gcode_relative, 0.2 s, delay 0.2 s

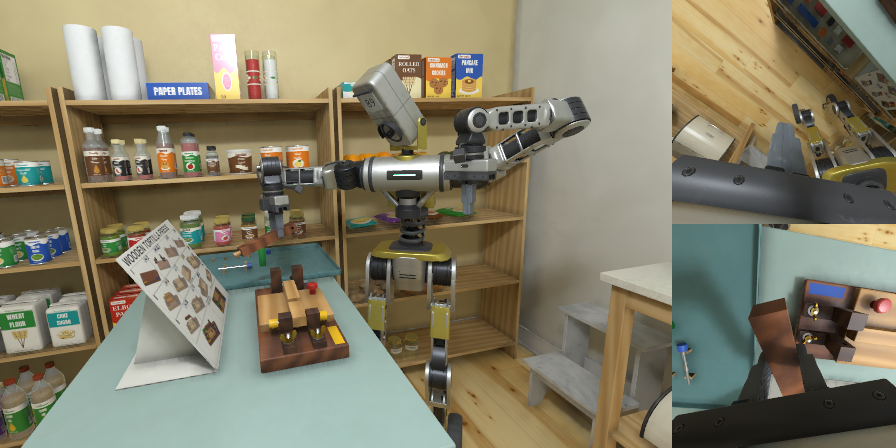R 336 -367 196, 2 3 -100, 57 82 3, 32. L 380 200 288, 0 0 -100, -48 -88 0, 0. Base. Camera 1285 192 439, -92 -35 -20, -34 94 -4

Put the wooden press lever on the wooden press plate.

T1 G91 G1 X29.8 Y25.4 Z0.3 A0.0 B-3.3 C14.7 S0.4
